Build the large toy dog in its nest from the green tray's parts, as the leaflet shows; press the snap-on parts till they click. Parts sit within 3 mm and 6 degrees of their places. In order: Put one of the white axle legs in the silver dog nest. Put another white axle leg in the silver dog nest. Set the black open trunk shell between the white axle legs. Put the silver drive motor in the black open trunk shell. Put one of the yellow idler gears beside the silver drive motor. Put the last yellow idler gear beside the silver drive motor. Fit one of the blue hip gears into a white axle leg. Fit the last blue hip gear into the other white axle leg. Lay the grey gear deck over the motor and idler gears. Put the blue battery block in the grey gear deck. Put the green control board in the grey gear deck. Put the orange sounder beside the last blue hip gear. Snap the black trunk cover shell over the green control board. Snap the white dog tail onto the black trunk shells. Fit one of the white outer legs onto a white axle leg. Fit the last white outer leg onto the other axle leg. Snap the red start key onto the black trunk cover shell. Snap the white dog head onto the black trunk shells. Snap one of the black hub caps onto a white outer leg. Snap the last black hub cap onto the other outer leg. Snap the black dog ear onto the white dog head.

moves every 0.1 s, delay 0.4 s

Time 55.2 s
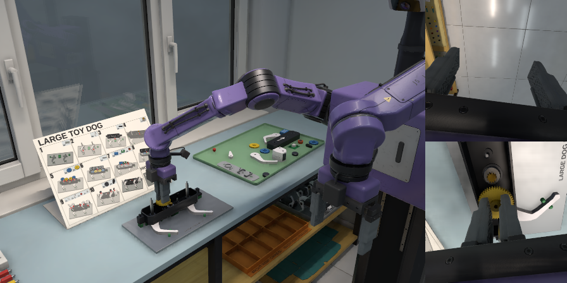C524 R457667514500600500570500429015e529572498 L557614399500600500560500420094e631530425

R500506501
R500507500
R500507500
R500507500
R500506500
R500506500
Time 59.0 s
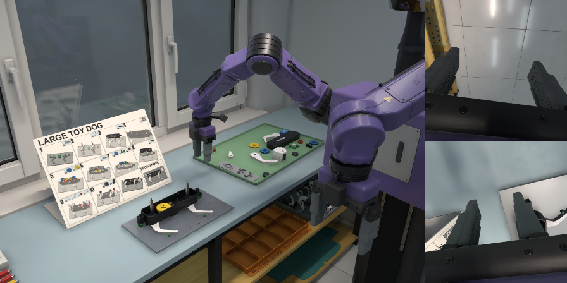C524 R490655567499600499565500424046e533551512 L557614399500600500560500420094e631530425

R546500573501503500500e491503553
R546500573501503499500e493505556
R545500574501503499500e495509558
R545502574501503500500e498512560
R545507574501503500500e501517563
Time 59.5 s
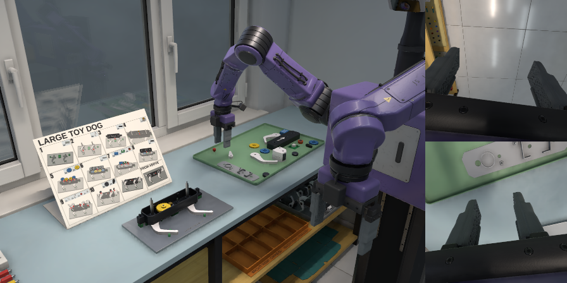C524 R509656597499600499561500421046e528549532 L557614399500600500560500420094e631531425

R545514573e504523565
R544526571501502500500e506531567
R540536564501502500500
R531542550
R521539534502502500500
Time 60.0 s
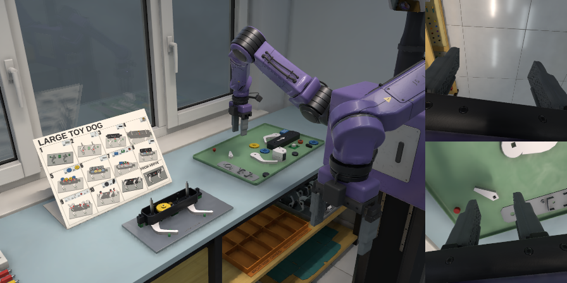C524 R527657628499600499558499418046e526553557 L557614399500600501560500420094e631530425

R511528518
R505516509
R501507503
hold
hold
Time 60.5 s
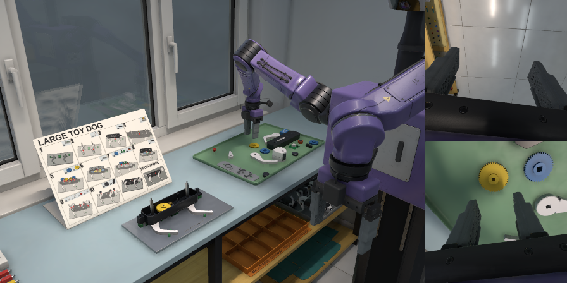C524 R541672650499600499555499417046e530567582 L557614399500600500560500420094e631530425

hold
hold
R503503501500500500479
R506507501
R508515502
R508520502
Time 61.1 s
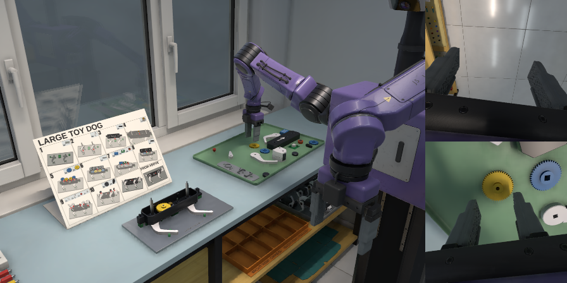C524 R542675651499600500555501416046e530570585 L557614399500600500560500420094e631530425

R506520501
R503515501
R501508500
hold
hold
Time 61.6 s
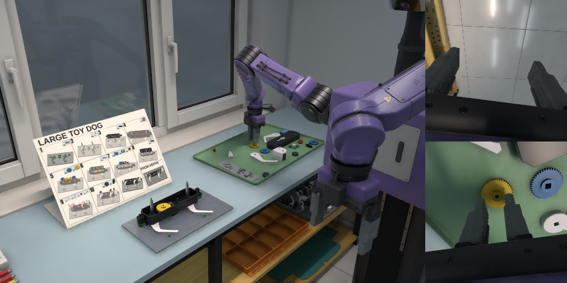C524 R544679652500600500555500416025e531572587 L557614399500600500560500420094e631530425

R500500500500500500475
hold
R500500500
hold
hold
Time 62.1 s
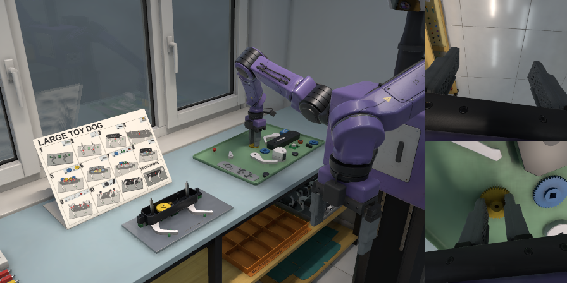C524 R545682652499600500555501417025e531574588 L557614399500600500560500420094e631530425

hold
R500493499
R499486498
R494477490500499500500
R487472479
R477474460500498499500
R467478444499498499500e487467452
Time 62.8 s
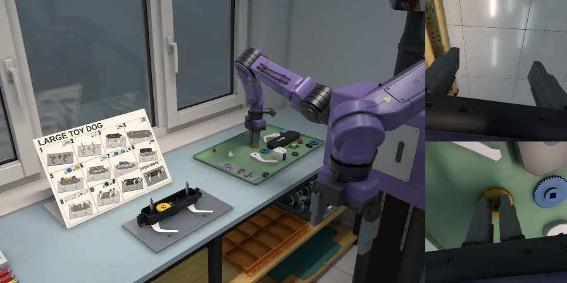C524 R545682652499600500555500417014e531574588 L557614399500600500560500420094e631530425

R459482431499497499500e487467443
R456483425499497500500e489469437
R455482422499496500500e494471433
R455482422499496500500e498475431
R454482422e503480431
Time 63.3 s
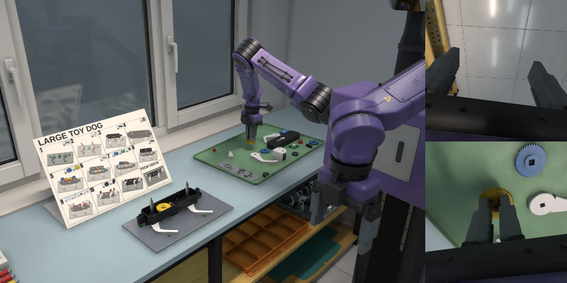C524 R538672641500600501556501417014e528563577 L557614399500600500560500420094e631530425

R454482422499497500500e507484431
R454483422499497500500e512488433
R455482422499496500500e516491435
R455482422e519495440
R454482422499497500500e520498444
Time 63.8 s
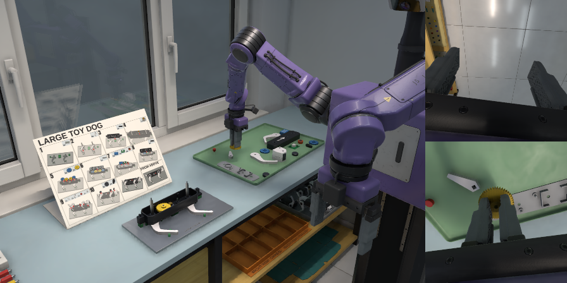C524 R519665609500600501560501420014e526551549 L557614399500600500560500420094e631530425

R454483421499497500500e521501450
R453485421499496500500e519504456
R454490421499496500500e515509463
R454494422499497500500e510512469
R454498423499497500500e505516474
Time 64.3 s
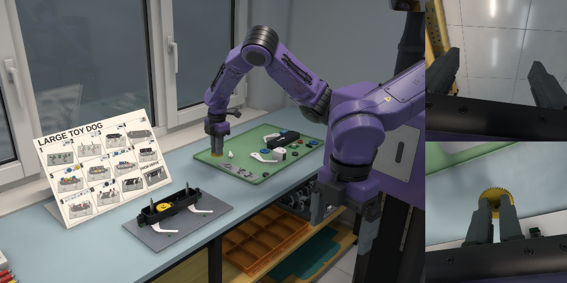C524 R499657577500600501564501423014e532548521 L557614399500600500560500420094e631530425

R455502425499497500500e500519478
R461512435499497500500e494522483
R469522448e489524488
R481533467e486524493
R490537483e486522497
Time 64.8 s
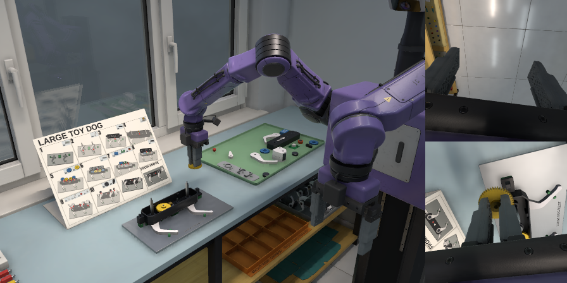C524 R480653544500600501567501426014e538552504 L557614399500600500560500420094e631530425

R496531494e489517499
R498521498
R499510499
hold
R500501500
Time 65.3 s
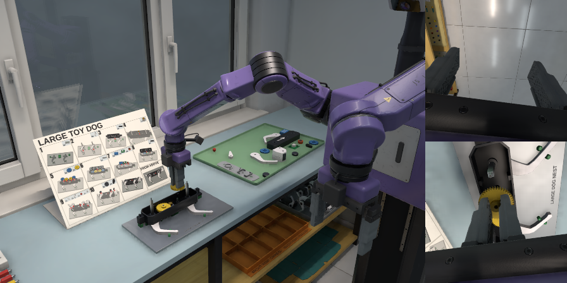C524 R468662524501600501569500428014e534562499 L557614399500600500560500420094e631530425

hold
hold
hold
R501501500
R501503500500500501500
R501505500
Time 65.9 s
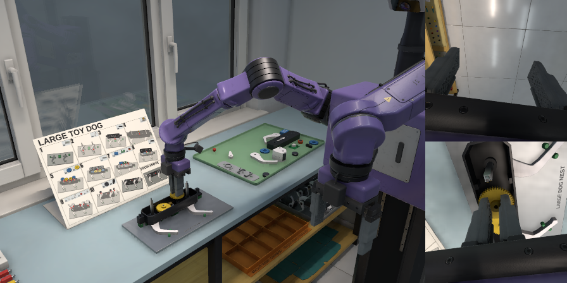C524 R468668524500600500569500428014e532565499 L557614399500600500560500420094e631531425

R500506500
R500506500
R500506500
R500506500
R500506500
R500506500
R500506500
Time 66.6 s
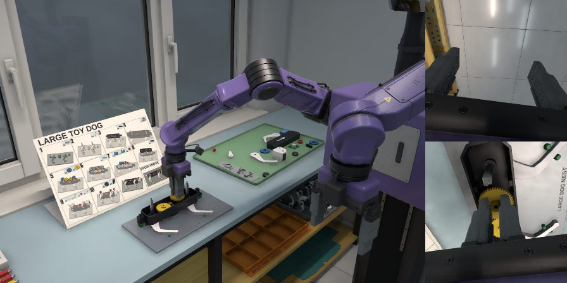C524 R468670524499600500569501428014e531565499 L557614399500600500560500420094e631531425

R500506500
R500506500
R500505500
hold
hold
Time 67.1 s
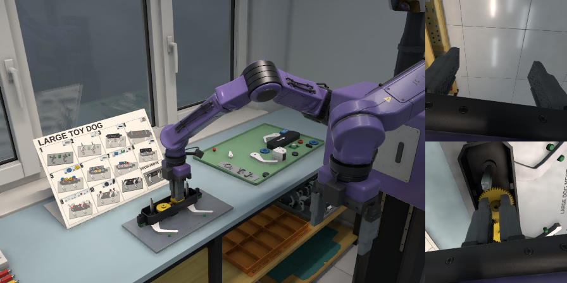C524 R468672524499600500569501428014e530567499 L557614399500600500560500420094e631531425

R500501500500500500514
R500501500500500500509
hold
hold
R500499500
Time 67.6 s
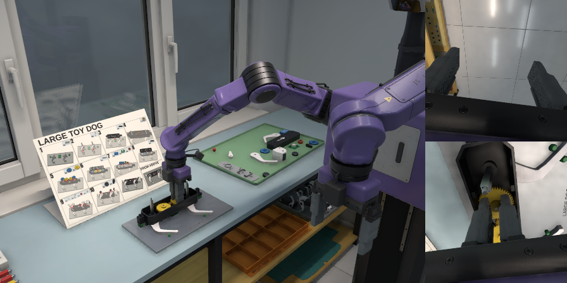C524 R468674524499600500569501428014e530568500 L557614399500600500560500420094e631531425

R500494500
R501485501
R503469504500501500500e511483499
R509458511500505500500e516476499
R519455525500511500500e519471502
R530463540500518499500e518471506
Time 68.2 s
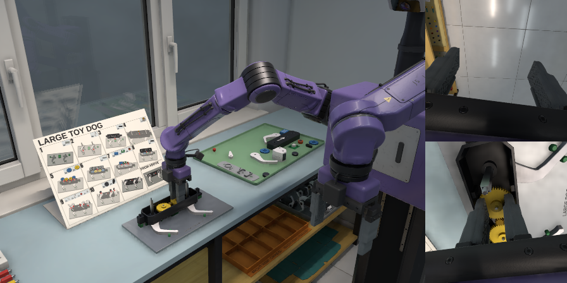C524 R468674524499600500569501428023e530567500 L557614399500600500560500420094e631531425

R541477555500524499500e513475511
R547489564500528499500e507480514
R551497569500531499500e501484518
R553500570500532500525e496487522
R554501571500532499500e491489526
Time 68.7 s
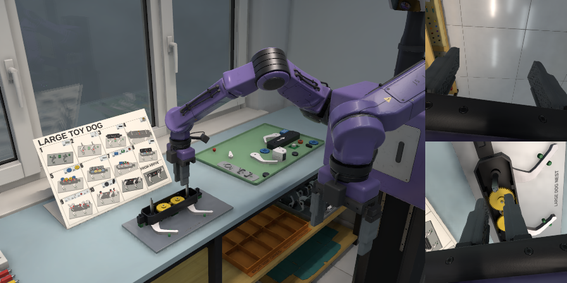C524 R473658531499600500561501421023e536557500 L557614398500600500560500420094e631530425

R554501571500531499500e488491530
R553500571501531499500e485494534
R553500571501531499500e483496538
R553500571501532500500e482499543
R554501571501532500500e481502549
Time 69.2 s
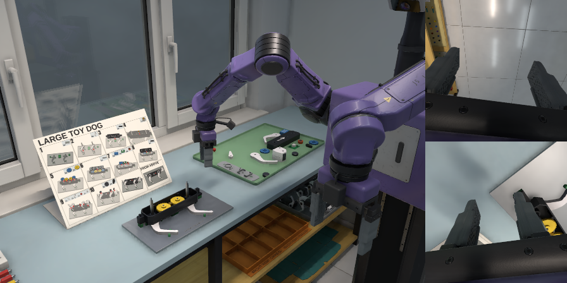C524 R494656559499600499522500403048e537550508 L557614399500600501560500420094e631531425

R554503571501532499500e481505554
R554506571501532499500e482509560
R553511572501532499500e484515567
R554517572501532499500e488521573
R554522572501531499500e493526577
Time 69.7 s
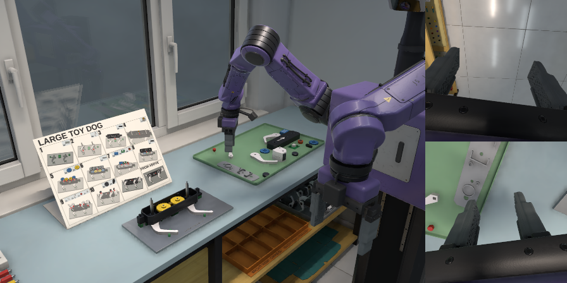C524 R516656588499600499477499403048e531548525 L557614399500600501560500420094e631530425

R553526570501530499500e499531576
R548527563501528500500e504533570
R541527553501524500500
R529525537501517500500
R517522522501510499500
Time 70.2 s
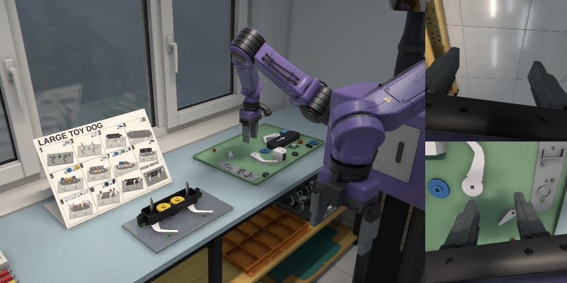C524 R538661618499600499436499423048e525554554 L557614399500600501560500420094e631530425

R508516511
R503509505
hold
R500501500501500500500
hold
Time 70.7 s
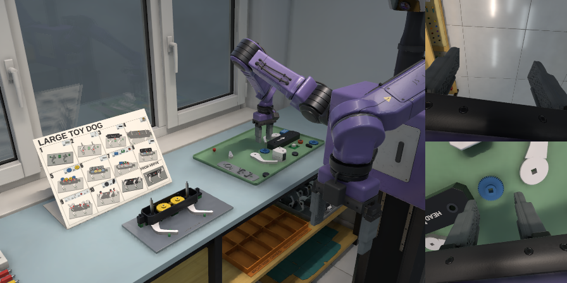C524 R553672638499600499415499447048e527566577 L557614399500600500560500420094e631530425

hold
R500500500
R500500500500500500479
R501502499
R502506498
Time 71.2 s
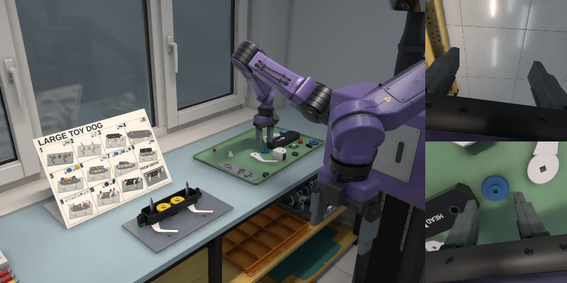C524 R554674639500600500415500448048e527567579 L557614399500600500560500420094e631530425

R502513496
R502520496
R502521496
R501518498
R501511499
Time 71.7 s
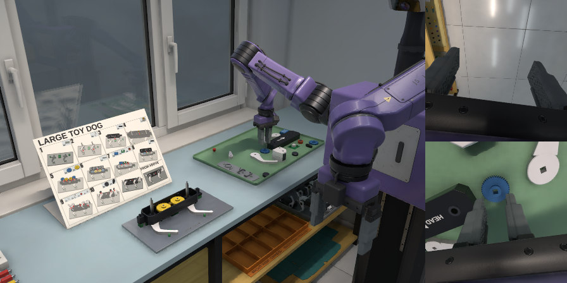C524 R554675639500600500415500448027e527567579 L557614399500600500560500420094e631530425

hold
hold
R500500500500500500473
hold
hold
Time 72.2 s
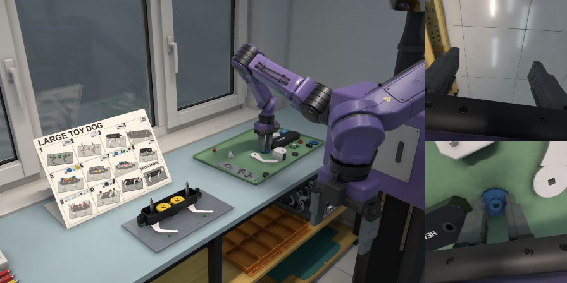C524 R555682638500600500415500448027e528570582 L557614399500600500560500420094e631530425

hold
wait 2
R500493499
R499487498
R494477492
R486472483
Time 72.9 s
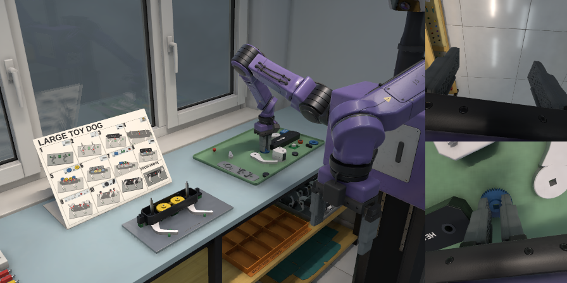C524 R555683638500600500415500448017e528571582 L557614399500600500560500420094e631530425

R474474467500499500500
R462479452500497500500e489473449
R453482441e490473439
R449482435499496500500e494474432
R447482432499496500500e499476429
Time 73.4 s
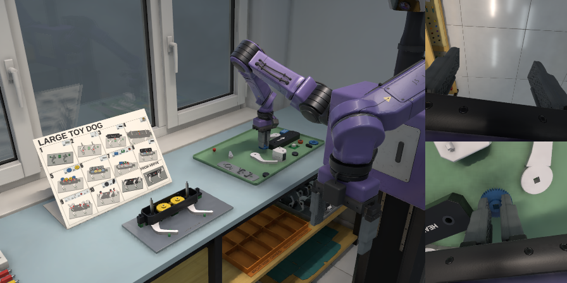C524 R552675634500600500415500448017e527566578 L557614399500600500560500420094e631530425

R447482431499496500500e505480428
R446482432499497500500e510484429
R446482432499497500500e515488431
R446482432499497500500e518492435
R447482431499496500500e521495439
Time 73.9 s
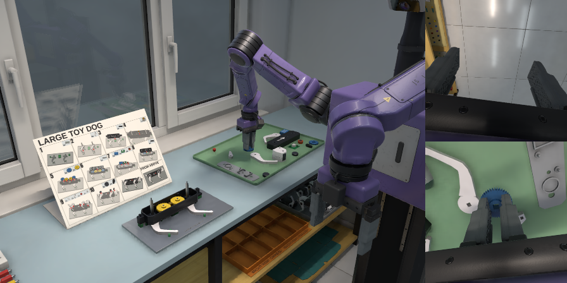C524 R532667609500600501417500444017e524555552 L557614399500600500560500420094e631530425

R446482431499496500500e523498446
R446482431499496500500e523501452
R445483431499496500500e521503459
R445484431e517506466
R445489431499497501500e511509472
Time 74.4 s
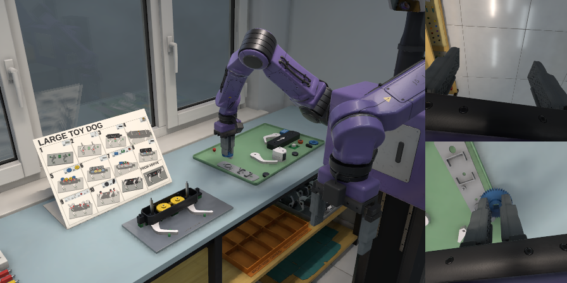C524 R509659581500600501420501440017e529550523 L557614399500600500560500420094e631530425

R445494431499497501500e505513478
R445498431499496500500e499516482
R445499431499496500500e495519487
R445500431499496501500e490522490
R445500431499497501500e487524494
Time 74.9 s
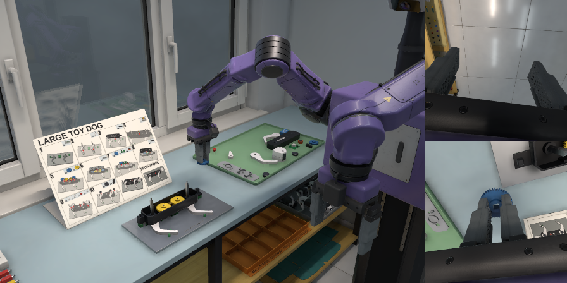C524 R486653552500600501423501436017e538552505 L557614399500600500560500420094e631530425

R447500433499497501500e483526497
R450500438499497501500e480527501
R460504450499497501500e481525503
R471507464e484522504
R483510480
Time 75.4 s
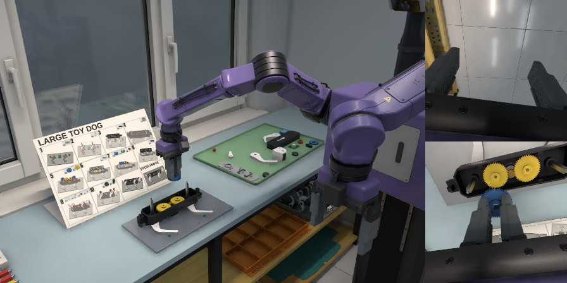C524 R463653524501600501426501432017e535560499 L557614399500600500560500420094e631530425

R492510491
R497507497
hold
hold
hold
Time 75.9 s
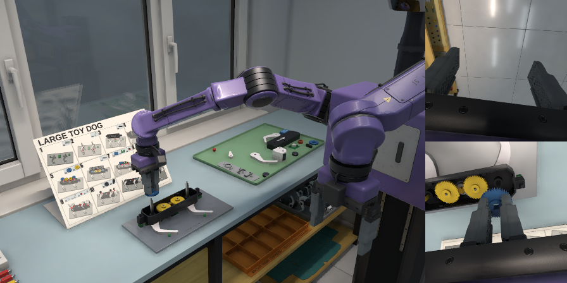C524 R450655506500600501429501430017e528570499 L557614399500600500560500420094e631530425

R500501501
R499502501
R499506501
R500510500
R500513500
R500514500
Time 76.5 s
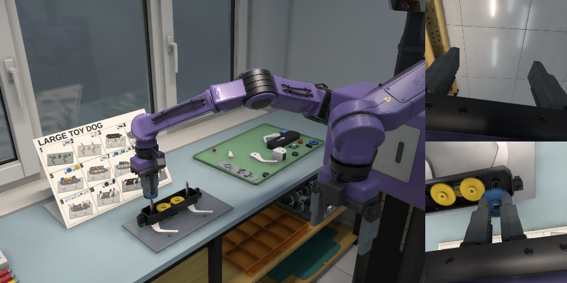C524 R449657506500600500428500430017e528572500 L557614399500600500560500420094e631530425

R500518500
R500523500
R500528500500499500500
R500528500
R500524500
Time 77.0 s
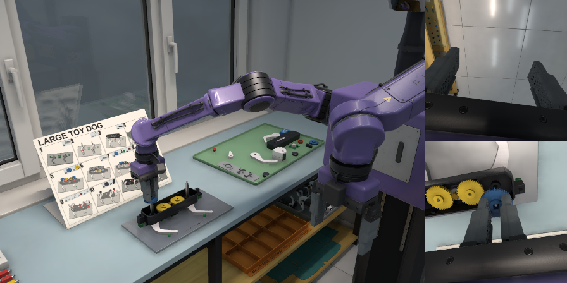C524 R449661506500600500428500430017e527574500 L557614399500600500560500420094e631530425

R500518500e497512499
R501511500e498509498
R500506500
hold
hold
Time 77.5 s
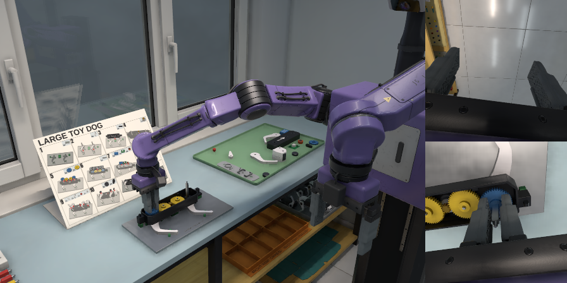C524 R449672506500600500429500430017e524580500 L557614399500600500560500420094e631530425

hold
R500501500
R500500500500500499514
R500500500500500500507
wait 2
R501499500
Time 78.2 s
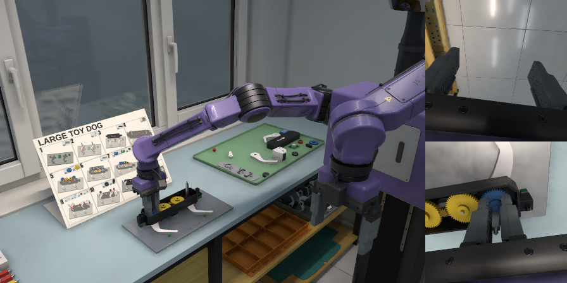C524 R449674506500600500429500429017e524582500 L557614399500600500560500420094e631530425

R500494500
R500486500
R500471500
R501458500
R503455503e510475499
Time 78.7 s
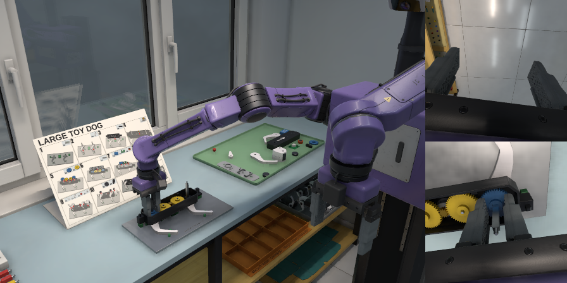C524 R449674506500600500429500429024e524582500 L557614399500600500560500420094e631530425

R508462509500500499500
R520477523
R532488537
R545496551e521471496
R554499560500499500500e521471498
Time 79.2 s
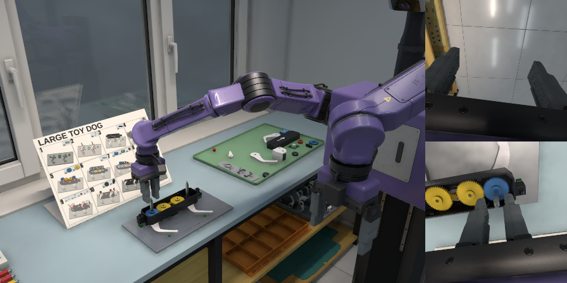C524 R450660507499600500429500429024e527574500 L557614399500600500560500420094e631530425

R559500564e519473501
R561500566e515474507
R561500566e511476511
R561500566e507478515
R562500565501499499500e504480518
